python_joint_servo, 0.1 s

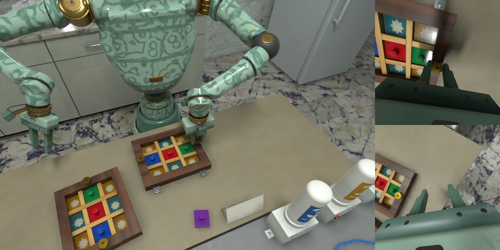R joints 47 83 -62 127 71 -89 -65, 402 -430 133, 35 -27 -89, -61 -79 1, 50. L joints 84 28 -105 99 100 -84 107, 437 108 57, 0 0 -100, -14 99 0, 26. Torso joints 356. Base. Camera 971 -65 761, -65 16 -74, 24 97 1
right.servo_j([0.815, 1.444, -1.086, 2.211, 1.243, -1.550, -1.137])
right.gripper.move(0.050)
left.servo_j([1.458, 0.484, -1.841, 1.719, 1.738, -1.468, 1.872])
left.gripper.move(0.026)
torso.move(0.356)
base.move(0.000, 0.000, 0.000)

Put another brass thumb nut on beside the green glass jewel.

left.servo_j([1.456, 0.480, -1.841, 1.711, 1.746, -1.470, 1.866])
left.gripper.move(0.000)
